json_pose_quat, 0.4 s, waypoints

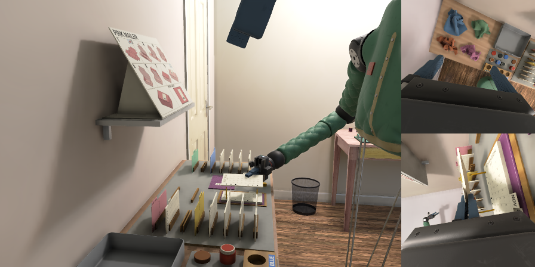R 517 -290 102, 65 75 -15, -2 -18 -98, 4. L 586 762 604, 36 2 -93, 4 -100 0, 110. Base. Camera 599 1050 573, 9 -97 -21, -100 -9 -1
{"right": {"position": [0.517, -0.290, 0.102], "rotation": [0.599, -0.723, 0.229, -0.258], "gripper": 0.004}, "left": {"position": [0.586, 0.762, 0.604], "rotation": [0.005, -0.983, -0.021, -0.184], "gripper": 0.110}, "base": [0.000, 0.000, 0.000]}

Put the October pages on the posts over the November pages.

{"right": {"position": [0.518, -0.291, 0.093], "rotation": [0.602, -0.722, 0.224, -0.257], "gripper": 0.000}, "left": {"position": [0.587, 0.762, 0.604]}}
